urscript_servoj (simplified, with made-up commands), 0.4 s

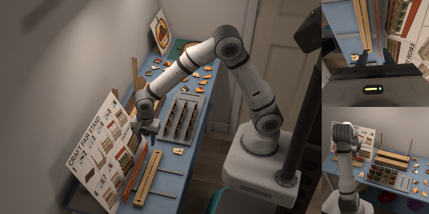R joints -28 24 111 -1 45 -69, 491 223 901, 1 -2 -100, 99 13 0, 46. Torso joints 440. Camera 2 1181 2010, 31 -69 -65, -92 -40 -1
servoj([-0.4864, 0.4214, 1.9367, -0.0253, 0.7871, -1.1964])
rq_move(149)
set_torso([0.440])

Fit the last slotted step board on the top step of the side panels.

servoj([-0.6599, 0.4971, 1.9449, -0.0171, 0.7052, -1.0280])
